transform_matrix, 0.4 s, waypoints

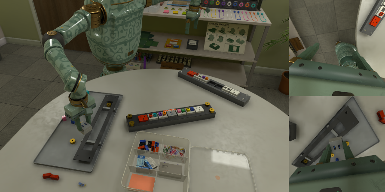R 440 -653 114, -1 0 -100, -7 -100 0, 36. L 435 294 233, 0 0 -100, 0 -100 0, 110. Base. Camera 1022 -1041 763, -46 65 -61, 81 59 1
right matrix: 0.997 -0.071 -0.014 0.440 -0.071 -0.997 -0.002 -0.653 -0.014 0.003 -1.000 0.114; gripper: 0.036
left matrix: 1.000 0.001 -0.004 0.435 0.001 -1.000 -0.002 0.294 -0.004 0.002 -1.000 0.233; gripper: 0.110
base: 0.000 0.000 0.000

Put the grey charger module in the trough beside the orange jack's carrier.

right matrix: 0.997 -0.071 -0.014 0.439 -0.071 -0.997 -0.001 -0.654 -0.014 0.002 -1.000 0.114; gripper: 0.026
left matrix: 1.000 0.001 -0.004 0.435 0.001 -1.000 -0.002 0.293 -0.004 0.002 -1.000 0.234
base: 0.035 0.058 -0.037
